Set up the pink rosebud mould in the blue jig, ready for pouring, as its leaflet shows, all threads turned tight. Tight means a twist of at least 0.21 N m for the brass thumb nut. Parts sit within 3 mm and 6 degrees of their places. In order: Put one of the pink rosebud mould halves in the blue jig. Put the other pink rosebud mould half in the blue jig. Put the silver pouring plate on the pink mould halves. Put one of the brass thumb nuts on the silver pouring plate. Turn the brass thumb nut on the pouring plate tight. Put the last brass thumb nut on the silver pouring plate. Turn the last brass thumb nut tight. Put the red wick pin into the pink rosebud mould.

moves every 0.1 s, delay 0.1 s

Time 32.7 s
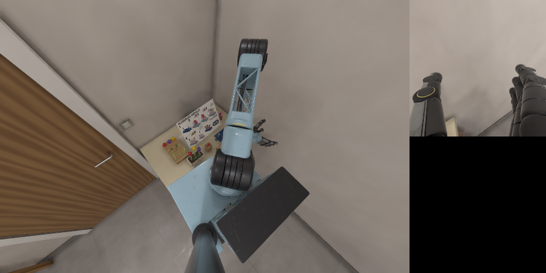C559 R613709384591527531523528407152t500408676i530590678m500590678r470590678e550583406

hold
B500500497
B500500488
B500500475
B500500463
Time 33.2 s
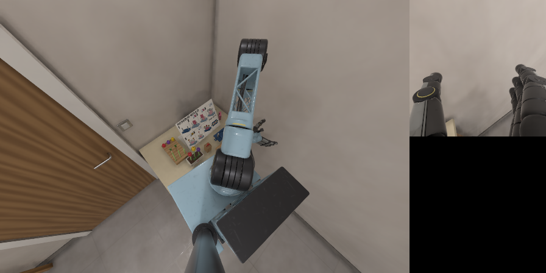C559 R613709384591527531523528407152t500408676i530590678m500590678r470590678e549583406

R501500499 B500500452
R501500499 B500500443
B500500435
R501500500 B500500430
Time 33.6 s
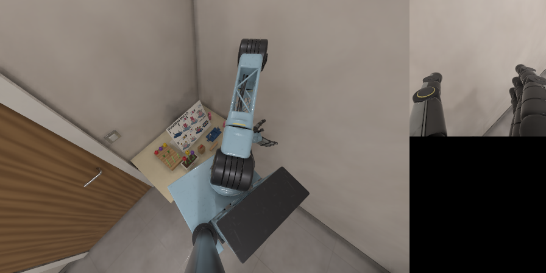C559 R613709384591527531523528407152t500408676i530590678m500590678r470590678e547583407

B500500426
B500500425
B500500426
B500500430
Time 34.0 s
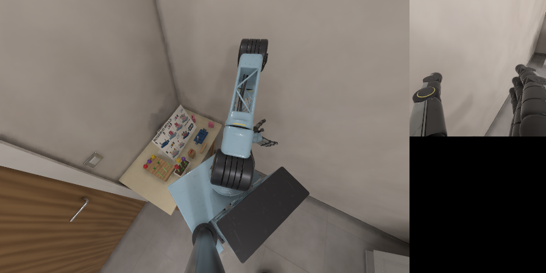C559 R613709384591527531523528407152t500408676i530590678m500590678r470590678e547583407

B500500435
B500500443
B500500452
B500500463
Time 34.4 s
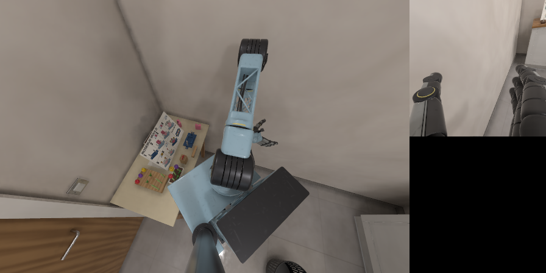C559 R613709384591527531523528407152t500408676i530590678m500590678r470590678e548583406

B500500475
R499500500 B500500487
R498500501 B505500489
B516500479
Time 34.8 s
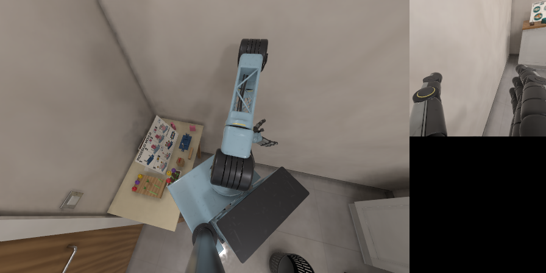C559 R613709384591527531523528407152t500408676i530590678m500590678r470590678e550583406

R500500501 B527499464
B533499456
R501500500 B530499460
B520499473
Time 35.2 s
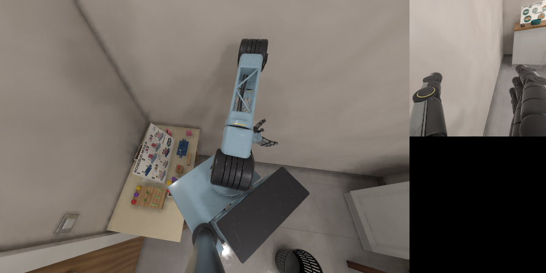C559 R613709384591527531523528407152t500408676i530590678m500590678r470590678e549583404

hold
R500499499
hold
hold
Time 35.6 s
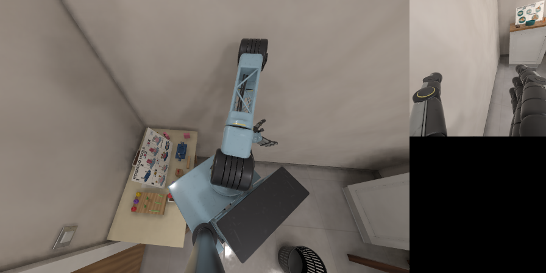C559 R613709384591527531523528407152t500408676i530590678m500590678r470590678e550583406

hold
R500500499
hold
hold
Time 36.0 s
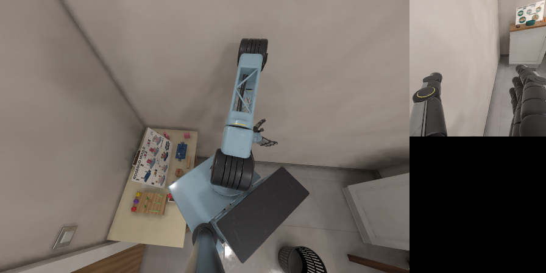C559 R613709384591527531523528407152t500408676i530590678m500590678r470590678e550583406

hold
R500500500
hold
Ri500505498r500505498
Ri500516492r500516492
Ri500522488r500522488
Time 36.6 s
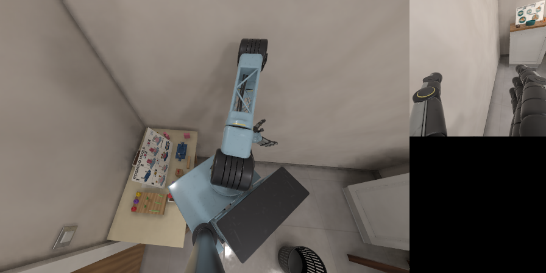C559 R613709384591527531523528407152t500408676i530591678m500590678r470591678e550583406

Ri500523486r500523486
Ri500516489r500516489
Ri500513490r500513490
Ri500509493r500509493
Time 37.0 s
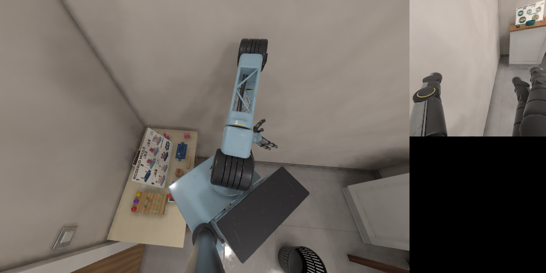C559 R613709384591527531523528407152t500407676i530616664m500590678r470616664e550583406

hold
R498500500t500502500m500499500
R488499505497498503500t500505500m500495500
R474499511493496507500t500508500m500492500
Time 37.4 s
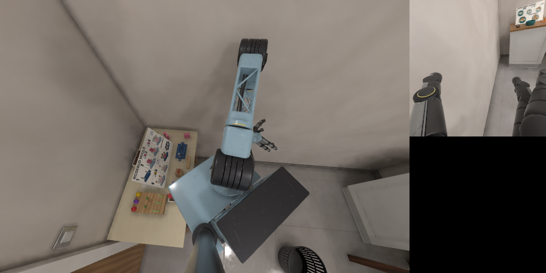C559 R613709384591527531523528407152t500408676i530625657m500590678r470625657e550583406

R458499517489494512500t500510500m500490500
R446499521486491515500t500511500m500490500
R441499522485489516500t500509499m500490499
R439499521486488516500t500507499m500490499
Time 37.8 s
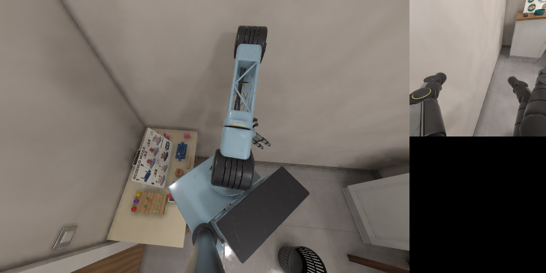C559 R597709391583545533528519406137t500419676i530625657m500579679r470625657e542568402

R438499519486488515500t500506499m500490499
R438500518487487515500t500506500m500489500
R438500516488486515500t500507500m500489500
R438500514488485515500t500508500m500488500
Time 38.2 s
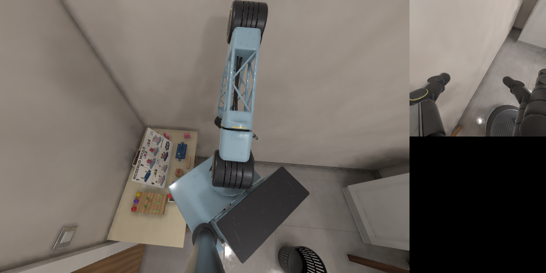C559 R571709399565567535541508409116t500427676i530625657m500566678r470625657e532549392

R437500511489485514500t500509500m500488500
R436501510490484513500t500509500m500488500
R436501508491484513500t500509500m500489500
R436501506491484513500t500509500m500495500
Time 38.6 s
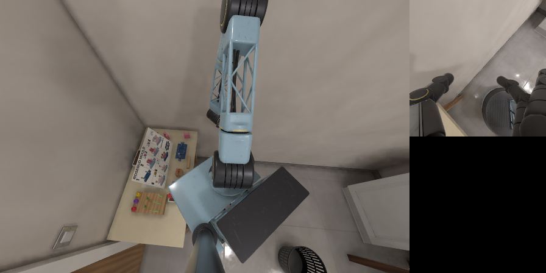C559 R544710405544582536559504419093t500435676i530625657m500552678r470625657e525538383

R436501503492483512500t500509500m500496500
R436501502494483511500t500509500
R436501500494483511500t500509500
R436501498495483511500t500499500
